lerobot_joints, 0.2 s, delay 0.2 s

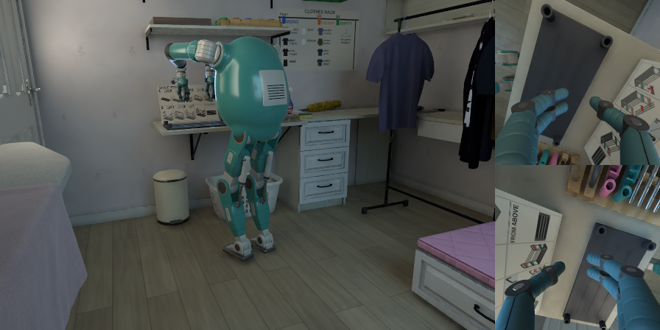R joints 102 44 -97 65 -71 76 39, 582 -173 932, -2 0 -100, -100 2 2, 32, tips 0 -27 146, 12 22 147, -12 22 147. L joints 103 28 -94 54 -72 79 44, 579 58 927, -3 0 -100, 100 0 -3, 31, tips 0 27 146, 12 -22 147, -12 -22 147. Torso joints 477. Base. Camera -1502 1325 1067, 73 -64 -24, -66 -75 -2
{"right_j1.pos": 102.4, "right_j2.pos": 43.9, "right_j3.pos": -97.3, "right_j4.pos": 64.6, "right_j5.pos": -70.9, "right_j6.pos": 75.7, "right_j7.pos": 39.0, "right_grip.pos": 25, "right_thumb_x.pos": 0.0, "right_thumb_y.pos": -27.0, "right_thumb_z.pos": 145.8, "right_index_x.pos": 11.5, "right_index_y.pos": 21.7, "right_index_z.pos": 146.8, "right_middle_x.pos": -11.5, "right_middle_y.pos": 21.7, "right_middle_z.pos": 146.8, "left_j1.pos": 103.3, "left_j2.pos": 27.8, "left_j3.pos": -94.0, "left_j4.pos": 53.8, "left_j5.pos": -71.7, "left_j6.pos": 78.8, "left_j7.pos": 44.2, "left_grip.pos": 25, "left_thumb_x.pos": 0.0, "left_thumb_y.pos": 26.7, "left_thumb_z.pos": 146.0, "left_index_x.pos": 11.5, "left_index_y.pos": -21.5, "left_index_z.pos": 146.9, "left_middle_x.pos": -11.5, "left_middle_y.pos": -21.5, "left_middle_z.pos": 146.8, "t1.pos": 476.9, "forward.pos": 0.0, "left.pos": 0.0, "turn_left.pos": 0.0}

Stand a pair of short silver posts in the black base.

{"right_j1.pos": 102.2, "right_j2.pos": 44.0, "right_j3.pos": -97.3, "right_j4.pos": 64.6, "right_j5.pos": -70.8, "right_j6.pos": 75.7, "right_j7.pos": 38.8, "right_grip.pos": 18, "right_thumb_x.pos": 0.0, "right_thumb_y.pos": -23.7, "right_thumb_z.pos": 145.6, "right_index_x.pos": 11.5, "right_index_y.pos": 21.6, "right_index_z.pos": 147.1, "right_middle_x.pos": -11.5, "right_middle_y.pos": 21.6, "right_middle_z.pos": 147.1, "left_j1.pos": 103.4, "left_j2.pos": 27.6, "left_j3.pos": -94.0, "left_j4.pos": 53.7, "left_j5.pos": -71.8, "left_j6.pos": 78.8, "left_j7.pos": 44.2, "left_grip.pos": 17, "left_thumb_x.pos": 0.0, "left_thumb_y.pos": 23.2, "left_thumb_z.pos": 144.9, "left_index_x.pos": 11.5, "left_index_y.pos": -21.1, "left_index_z.pos": 146.2, "left_middle_x.pos": -11.5, "left_middle_y.pos": -21.1, "left_middle_z.pos": 146.2, "t1.pos": 477.0, "forward.pos": 0.5, "left.pos": -1.6, "turn_left.pos": -0.2}
